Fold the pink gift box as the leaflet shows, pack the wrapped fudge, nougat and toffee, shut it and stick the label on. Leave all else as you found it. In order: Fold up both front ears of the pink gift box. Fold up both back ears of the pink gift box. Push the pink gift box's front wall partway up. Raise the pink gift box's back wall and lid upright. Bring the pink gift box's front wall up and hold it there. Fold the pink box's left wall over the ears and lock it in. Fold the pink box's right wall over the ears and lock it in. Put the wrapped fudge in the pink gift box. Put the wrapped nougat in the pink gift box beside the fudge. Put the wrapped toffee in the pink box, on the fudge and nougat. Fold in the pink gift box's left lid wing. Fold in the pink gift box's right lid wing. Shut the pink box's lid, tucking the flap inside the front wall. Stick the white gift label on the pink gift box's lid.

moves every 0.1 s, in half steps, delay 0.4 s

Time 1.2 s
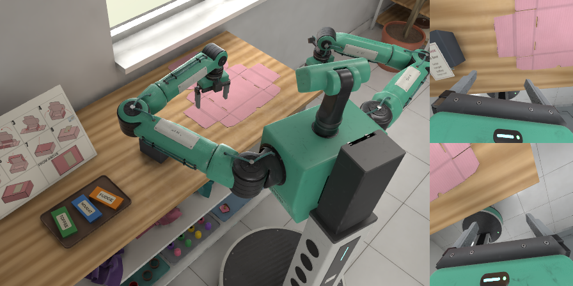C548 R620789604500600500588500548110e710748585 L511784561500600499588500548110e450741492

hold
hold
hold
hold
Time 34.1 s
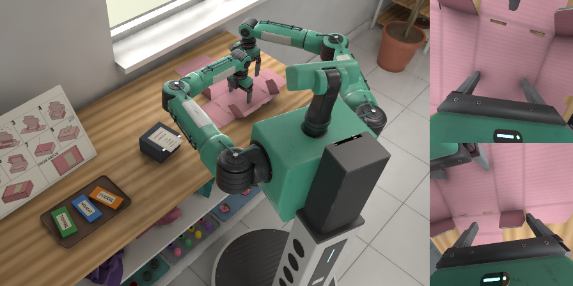C548 R551809646504600497427505568110e631746603 L545822612510599510573500432094e479757536

R500512500 L498526498
R500502500e496496499 Le504518501
hold
hold
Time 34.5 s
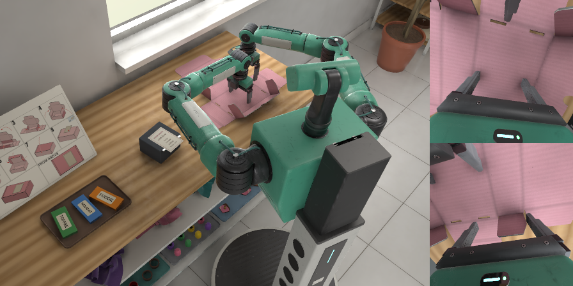C548 R550816646501600499430501571110e631750603 L545822612510599510573500432094e480758536

hold
hold
R500490498 L500528498
R503482497 L500530498
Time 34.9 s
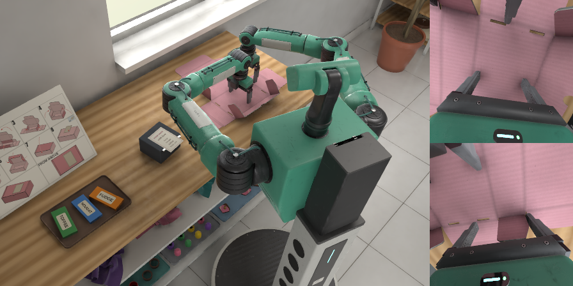C548 R550817646501600500430501571110e631750603 L545822612510599510573500432094e480758536

R505478497
R507480497498500498500
R507482495497502497500
R508482493495502497500
R510480492495500495500
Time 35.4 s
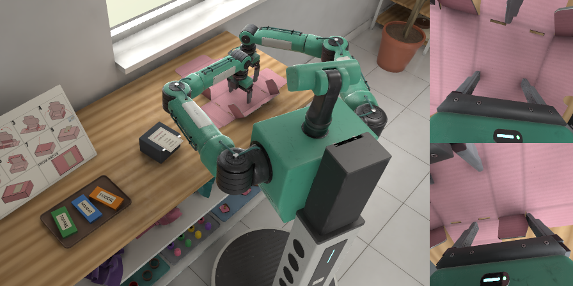C548 R550815646501600500429501571110e632749603 L545822612510599510573500432094e480758536

R512478490493500492500
R513480488493500492500
R515484489493500494500
R512490490
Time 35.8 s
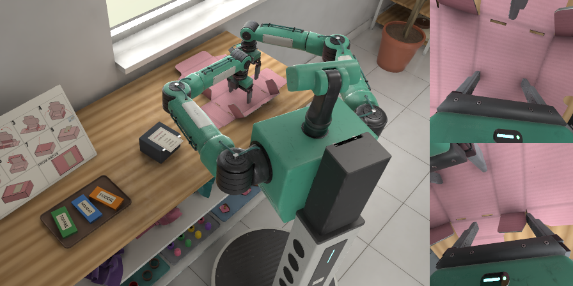C548 R551811645502600498430503571110e633747603 L545822612510599510573500432094e480758536

hold
hold
hold
R510496490493500492500
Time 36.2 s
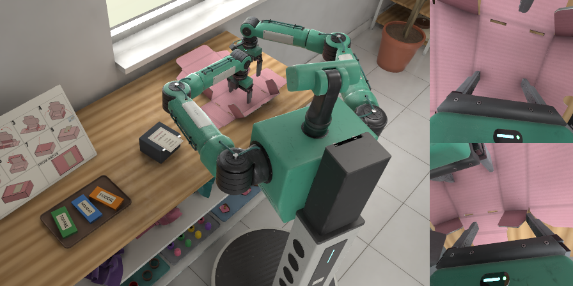C548 R553806644505600495430507571110e633745603 L545822612510599510573500432094e480758536

R518488483490500490500
R524482477488500487500
R528484473487500487500
R533488472485500486500e498490500
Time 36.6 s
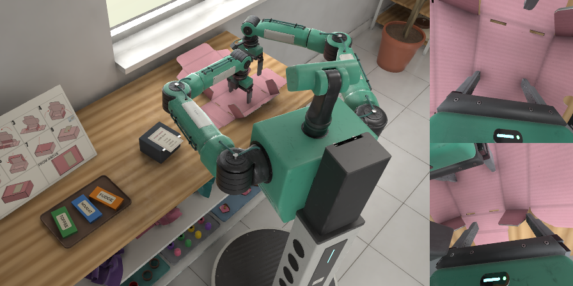C548 R554805643505600495430508571110e633744603 L545822612510599510573500432094e480758536

R535496471487500487500
R535504469488500487500
R533512470488500487500
R531520472
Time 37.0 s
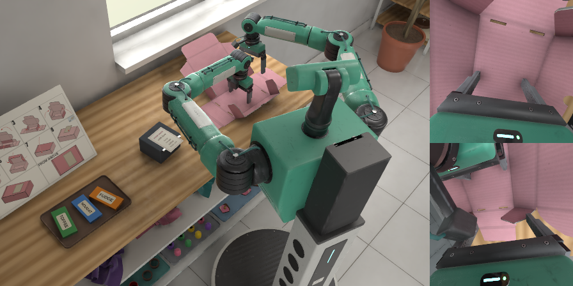C548 R558800639512599488430517570110e634742603 L545822612510599510573500432094e480758536

R528528473495500495500
R523534478500500500500
R518536485503500505500 L500530498
R507532495502500502500
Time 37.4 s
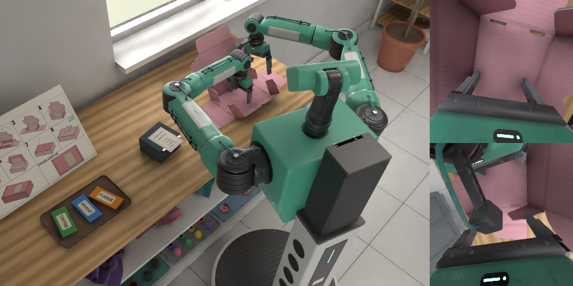C548 R564799633518597483432525569109e638740603 L545822612510599510573500432094e480758536

R499528504498500500489
R494526509
R494526509493500494480
R494526507497500497500
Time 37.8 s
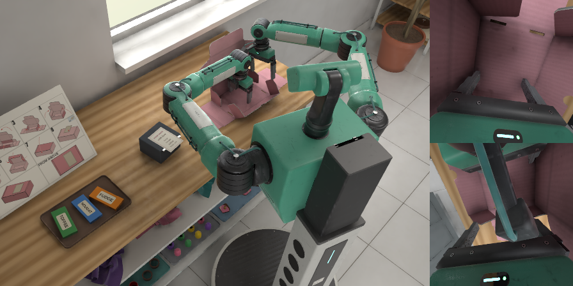C548 R568801629513598487430518569108e646741603 L545822612510599510573500432094e480759536

R495526505502502500490
R495530505505500505500
R497526505510500510493e516502500
R494532507517500516500
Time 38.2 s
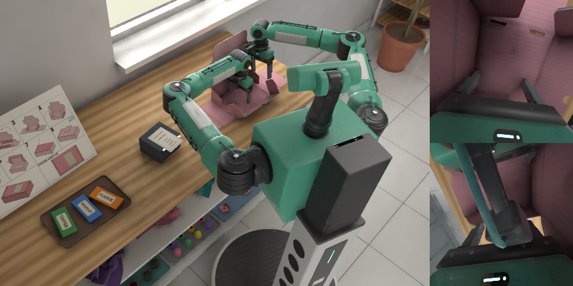C548 R566802631512598488430517569082e645742603 L545822612510599510573500432094e480759536

R492530510522500521491
R489530512520500521500
R490524510517500518495
R492522508508500510500
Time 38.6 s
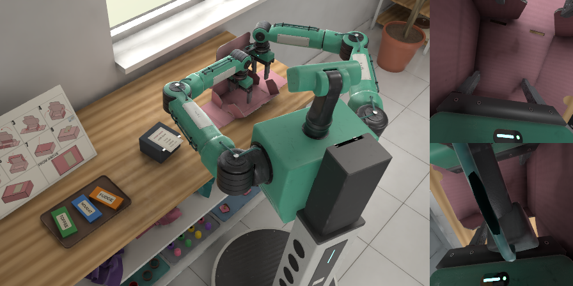C548 R565804632505600496430506571059e648742603 L545822612510599510573500432094e480759536

R495520505
hold
hold
R505512495485500484500
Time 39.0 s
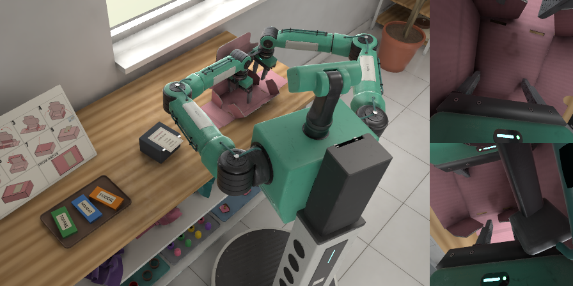C548 R564806634489599511430484570041e657744602 L545822612510599510573500432094e480759536

R513502487470500471513
R514492485465500466500
R516488481465500466527
R516486481470500471500
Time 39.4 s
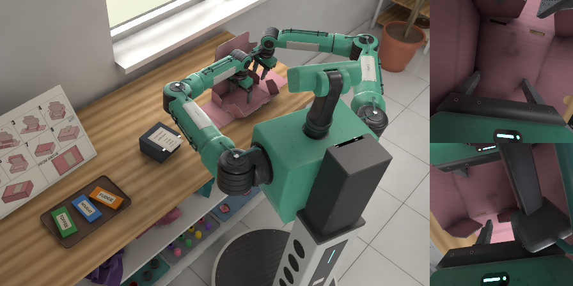C548 R564806634490599511430485570042e658744602 L545822612510599510573500432094e480759536

R516490481477500476520e459492501
R518494483490500488500
R516506485502500500519
R513514488510500510500
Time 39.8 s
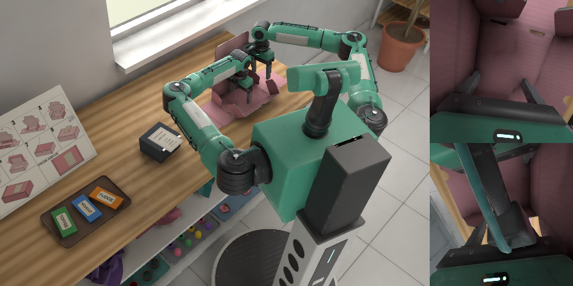C548 R567803631513598487431518570072e647742603 L545822612510599510573500432094e480759536

R505524495513500513500
R500522502508500508500
R494518507502500502493
R489518512
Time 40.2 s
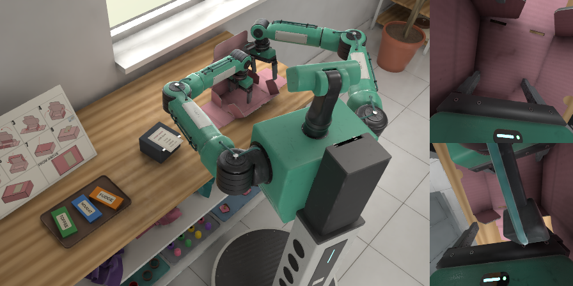C548 R570801627517597484431523569109e646740603 L545822612510599510573500432094e480758536

R487518513497500497490
R487518513
R487518512497500497491
R489524512
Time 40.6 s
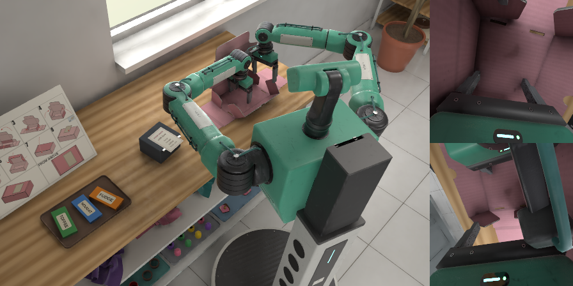C548 R569803628510599490430514570100e651741602 L545822612510599510573500432094e480759536

R490524510500500500492
R492528510505500503500
R492528508510500508495
R492534510515500516500
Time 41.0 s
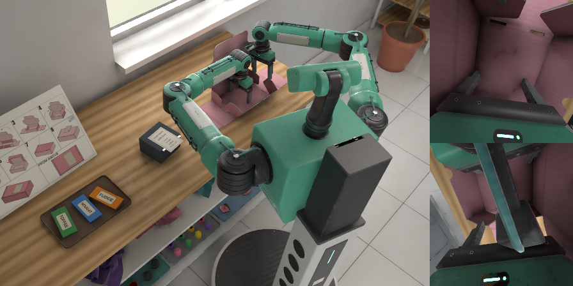C548 R567803630511599489430515570078e648742603 L545822612510599510573500432094e480759536

R490534510520500523491e540508496
R490536508520500523500e540514496
R492530508518498518495e531514497
R495530505510498510500e519514498
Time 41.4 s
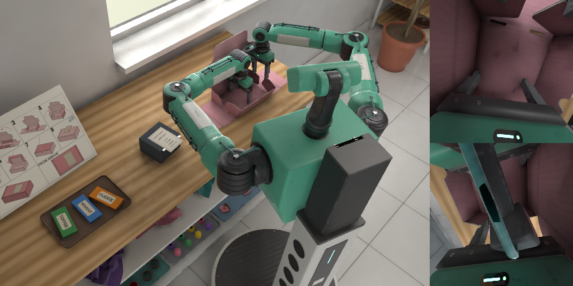C548 R565804632505600496430506571059e648742603 L545822612510599510573500432094e480759536

hold
hold
hold
L498500498e498490500
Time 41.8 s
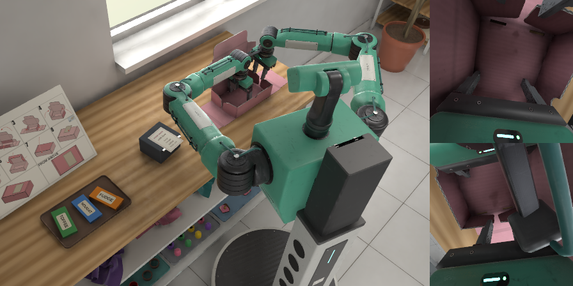C548 R563805634490599512430485570040e657743602 L545822612510599510573500432094e480759536

L499468496
L492422482502502500500
L480394463500502500466
L460404442498494502500e445444463
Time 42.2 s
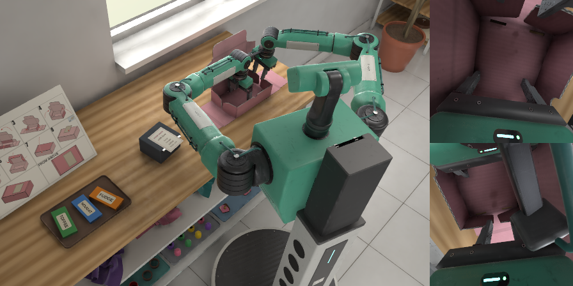C548 R563805634489599512430483570040e658743602 L545822612510599510573500432094e480759536

L441428424495480503460e431454450
L423458411491464504460e425468441
L414482407487450505460e426478435
L408498406484444507471e433486434
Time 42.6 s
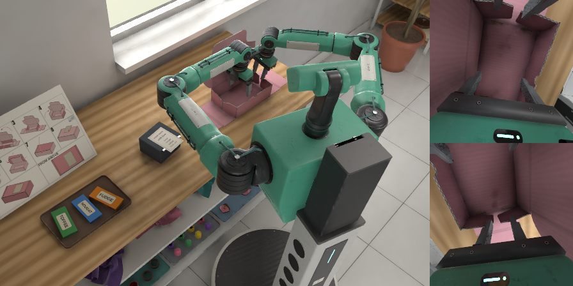C548 R563805634489599512430483570040e659743601 L542806606509599510573500431078e475751533

L407504410485438505500e434490428
L419512423489428502500
L430518437496418501500
L434524447498412500500
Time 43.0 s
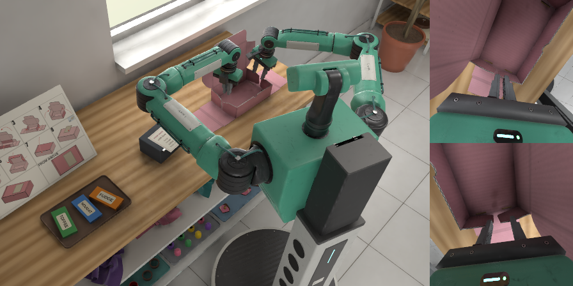C548 R563805634489599512430483570040e659743602 L526798588503600506589499455000e460743521

L435530449498414500500
L442546455498418500500e464516441
L452560465498426500500e475522456
L474568480498446500500e487528477
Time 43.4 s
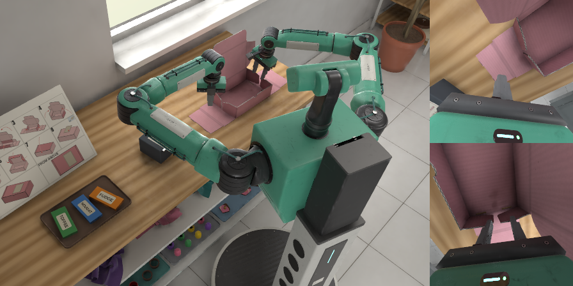C548 R563805634489599512430483570040e659743601 L509800572500600501600500510000e447742506

L491564494500468500500
L498540500500486500500
L500512502500496500500
hold
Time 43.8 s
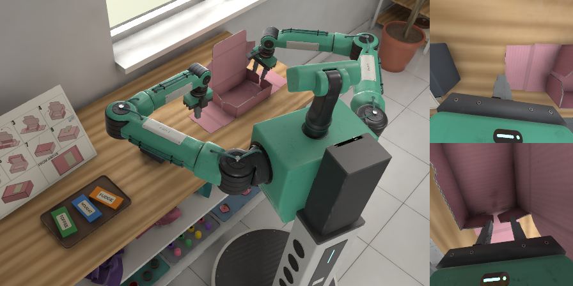C548 R563805634489599512430483570040e658743602 L498811563500600500578500563000e439746493

hold
hold
hold
L500502502
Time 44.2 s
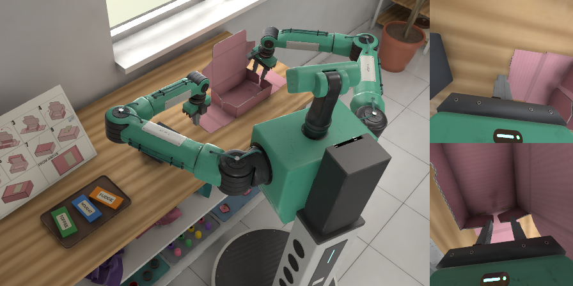C548 R563805634489599512430483570040e658743601 L498818563500600500571500570000e438750492

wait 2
L500502500
hold
L500504500
L500516500
L498528498
L498526498
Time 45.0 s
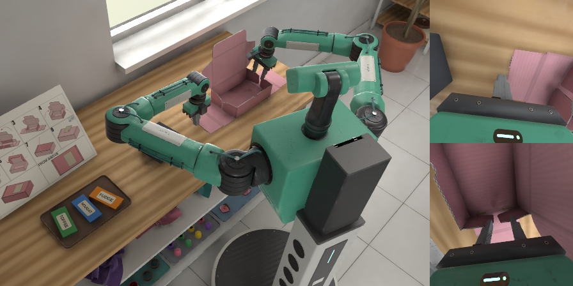C548 R563805634489599512430483570040e658743601 L498818563500600500571500570000e438750492

L500518500
hold
hold
L503506503
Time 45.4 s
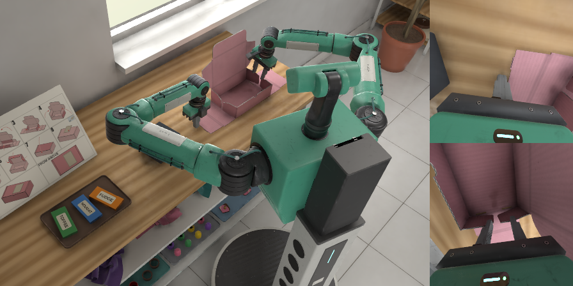C548 R563805634489599512430483570040e658743601 L498822562500600500571500570000e438752492

L505506505
L510506510
L515506516
L512506513
hold
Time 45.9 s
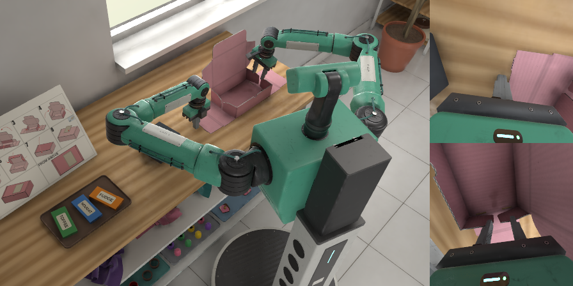C548 R563805634489599513430483570040e658743602 L498823562500600500571500570000e439753493

hold
L505502505
L505498505502500498500
L507490508503500497500
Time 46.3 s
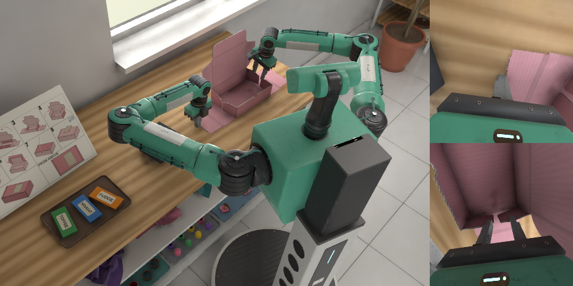C548 R563805634489599512430483570040e658743601 L499823564500600499571501570000e440753495

L508478508505500495500
L508472508513500488500
L510472508520500482500
L510476510524500477500
L510478512524500477500e480508453
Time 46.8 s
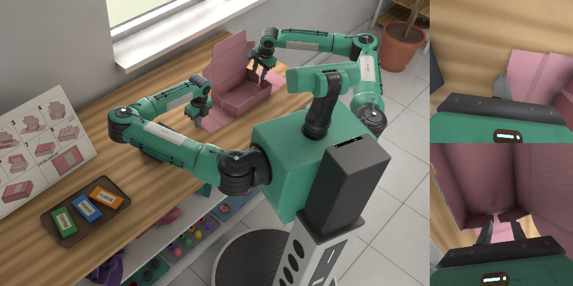C548 R563805634489599513430483570039e658743601 L500822564500600500571500570000e440753495

R502524498496500499500 L508484510518500483500
hold
hold
hold
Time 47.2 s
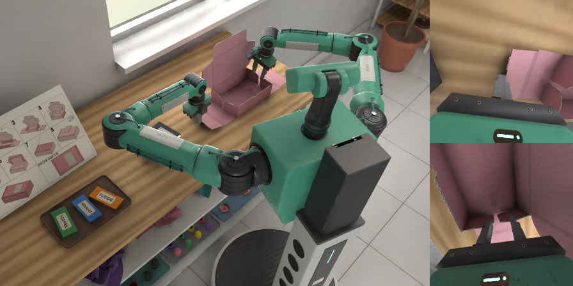C548 R563805634489599513430483570039e658743602 L501817565512599511570484569000e436754487

L512490513513500487500
L520484521524500477500
R502524498 L522484521526502477500
L525488524521502480500
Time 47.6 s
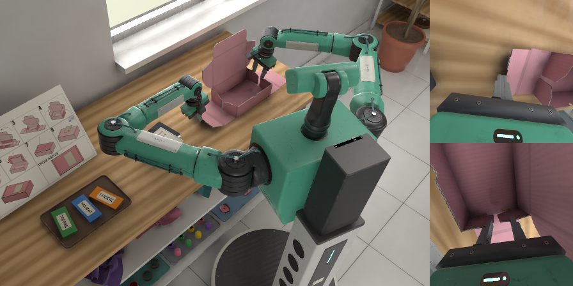C548 R563805634489599512430483570039e658744602 L501815566519597518569474568000e434754483

L527496524513500487500
L525500524
L522508521503500497500
L518516518
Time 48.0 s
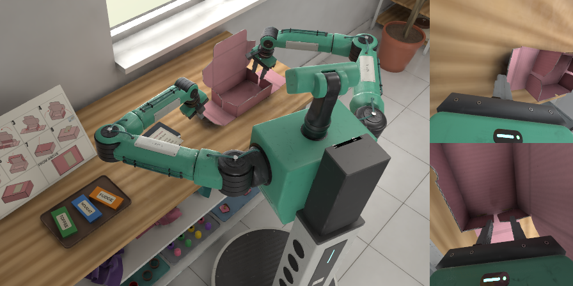C548 R563805634489599512430483570039e658744602 L504813569530591530565458563000e433757477

L512534511500500502500
L509544506497500503500
L509532506495500503500
L512516511495500505500e510498527
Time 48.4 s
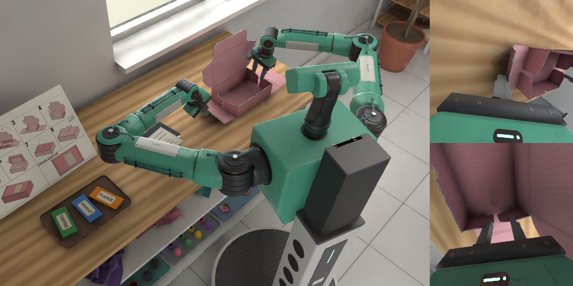C548 R563805634489599512430483570039e658744602 L508813573536586535562450561000e433760479

L520492519495500511500e512482537
L527472526500500516500e519470551
L526454530507498526500
L523450534513498536500
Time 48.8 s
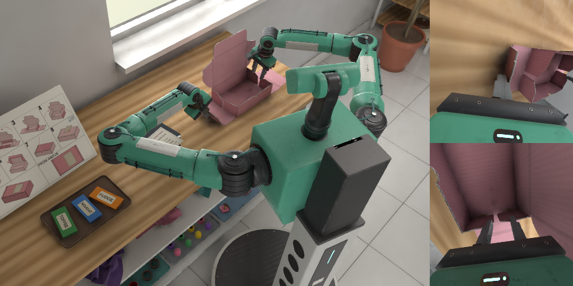C548 R562805634489599512430483570040e658744602 L509816574535587535562450561000e434762481

L522456540516496540500
L520460541517494543500
L520468541519494545500
L520476541521492546500e557460576
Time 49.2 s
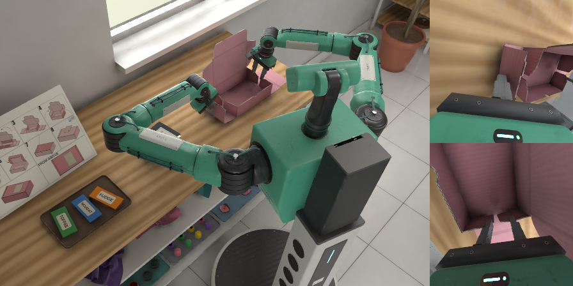C548 R563805634488599512430483570039e658743602 L513812578527590535566456561000e437756490

L517486536524492540500e550472562
L512492529524496530540e538486543
R502524498 L506496518515498518540
L501500506505500507540
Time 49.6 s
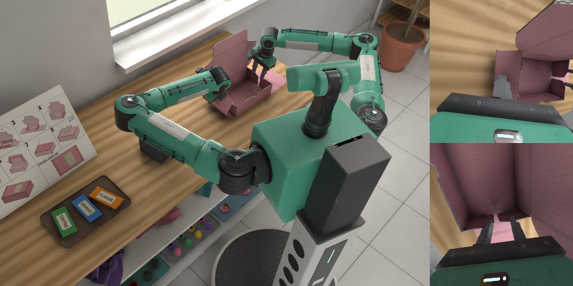C548 R563805634488599512430483570039e658743602 L517803586495588547576473559000e446747505

L500502502500500500540
L500502500500500500530
L500500498500500500500
L502502498502502498500
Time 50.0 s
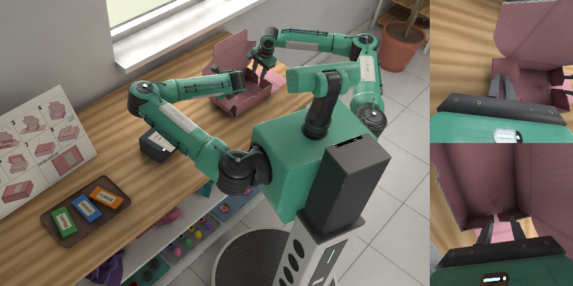C548 R563805634488599512430483570039e658744602 L520801592475577559579482558020e454742515

L505514503513516487500
L509524506524530475500
L512524511532538466500
L517520514534540465484e449570423
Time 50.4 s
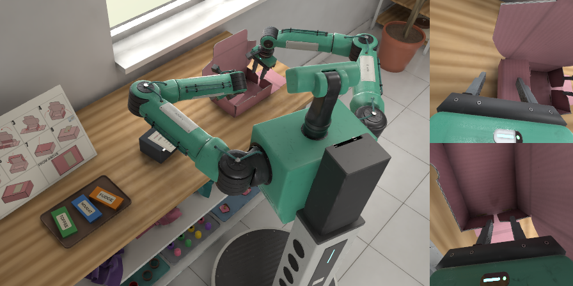C548 R563805634488599512430483570039e658744602 L520801592474576559579482559070e454742515

L515518514524528477500
L514518509508512492472
R504520499 L512522511487488512500
R504516499 L507526508469468530497
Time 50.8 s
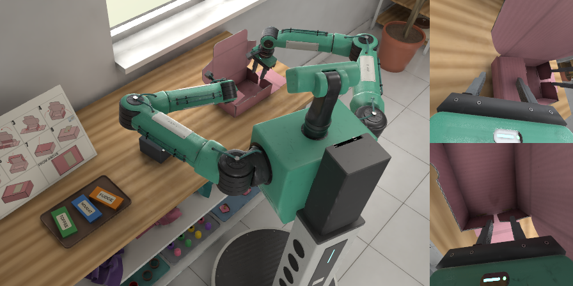C548 R563805634488599512430483570039e658744602 L522804594498568573583460540070e446752505

R504512499e496510501 L503528505458454544500e592448621
R504510499e494508501 L500528500452448549500e611450627
R502510498 L497524493460456540500e596472593
L492522488474470527492e566494555
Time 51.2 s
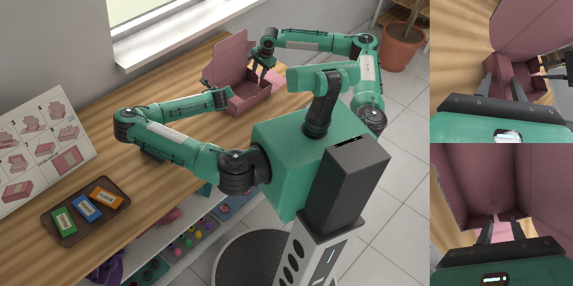C548 R563805634489599512430483570040e658743602 L524808596509563577582452530042e444758502

L489520485487486513500
L490516488495496503488
L490510490
R501510496 L492504492500500500479
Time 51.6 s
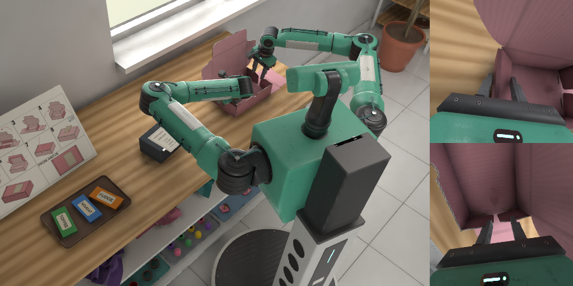C548 R563805635489599511430484570041e658743602 L525814597465578551575491565039e464749525

L493500492
hold
hold
hold
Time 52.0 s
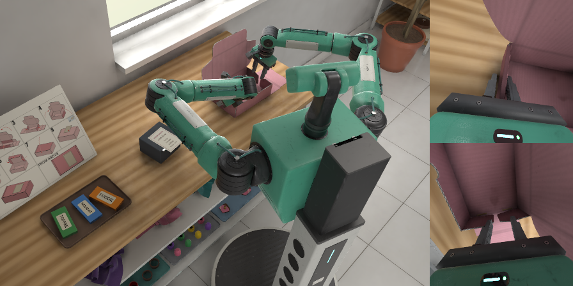C548 R563805634489599511430484570041e658743602 L523817595458579544571499570021e467750527

hold
hold
L498506500500498500505
L498516500
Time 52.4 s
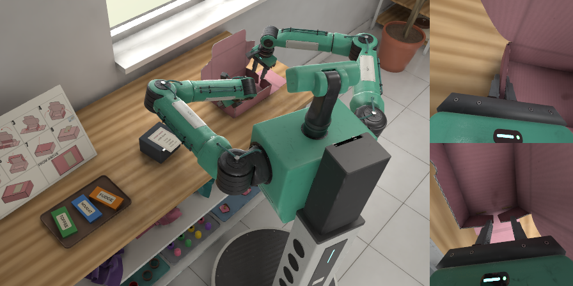C548 R563805634489599511430484570041e658743601 L522817594458579544572499570009e466750527

L498524500
L498532500
L498534500
L498536502
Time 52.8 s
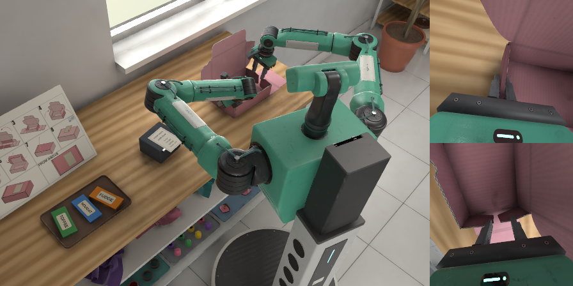C548 R563805634489599511430484570041e658743602 L522817594457579544572500570009e466750527

L498538502
L495536503503500503505
L495536503
hold
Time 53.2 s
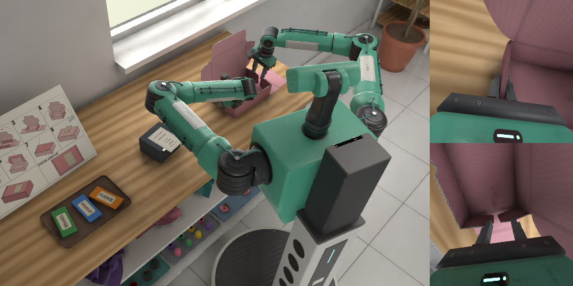C548 R563805634489599512430484570041e658743602 L522819594458579544571500570010e467752527

hold
hold
hold
R508486502497502497500 L493520503507500506490e507502506
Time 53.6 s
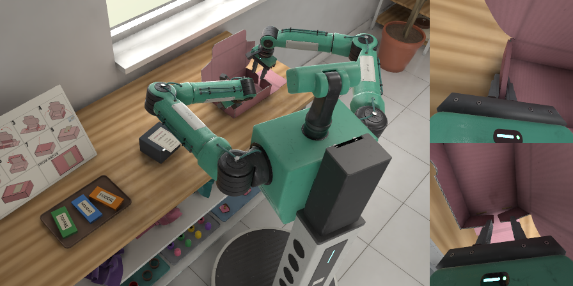C548 R563805634489599512430484570040e658744602 L523820594459581542571500570010e466753527

R519464506495510495500 L493510503
R538460523493538494500 L493508503
R553474536489566494460e511484496
R562488546487578493460e509492498
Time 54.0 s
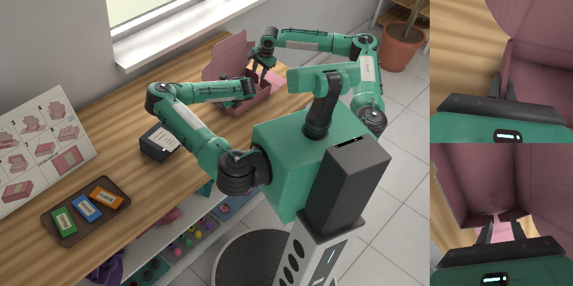C548 R563805634489599511430484570040e658744602 L523820594459581542571500570010e466753527

R559496548487578493470e504498499
R557504547491582496500e506504499
R552510544495582497500e506504499
R548518541498580498500e506506499
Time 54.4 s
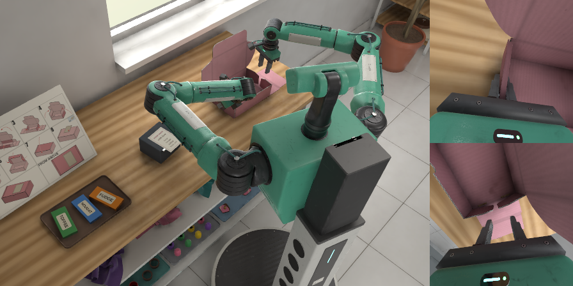C548 R571799639495600507451491587030e660741601 L523820594460581542572499570009e466751527

R544526540500580498500 L493508503
R539536537502578498500
R532548532502570498500
R519556516502548500500
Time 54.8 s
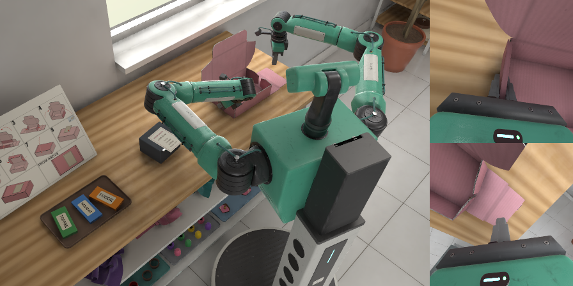C548 R583800649500600500509500600000e662740600 L523820594460581542572499570009e466751527

R507558504502528500500e495520503
R500536500e493512503
hold
R498498498500500500500
